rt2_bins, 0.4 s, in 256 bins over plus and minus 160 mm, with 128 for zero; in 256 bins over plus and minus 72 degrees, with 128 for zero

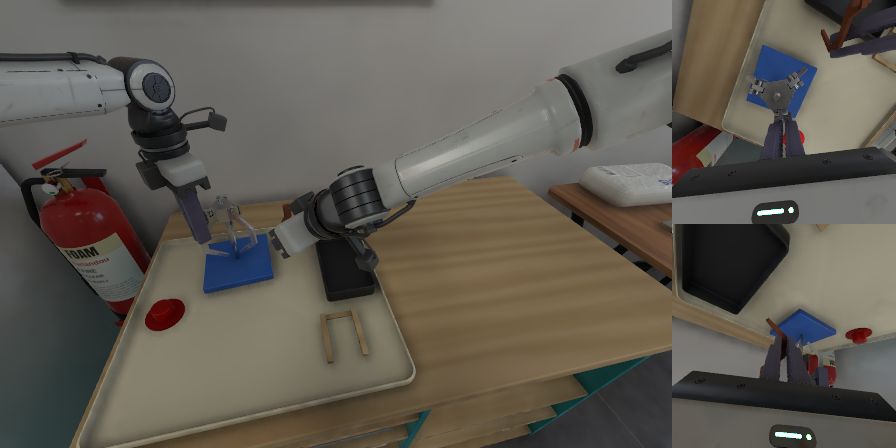R 563 47 106, 54 46 -71, -63 78 2, 10. L 576 197 128, 0 0 -100, -77 -64 0, 5. Base. Camera 155 -10 471, 77 -9 -63, -12 -99 0

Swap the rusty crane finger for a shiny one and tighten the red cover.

0 128 128 128 128 128 128 255 128 129 126 128 129 128 164 128 128 128
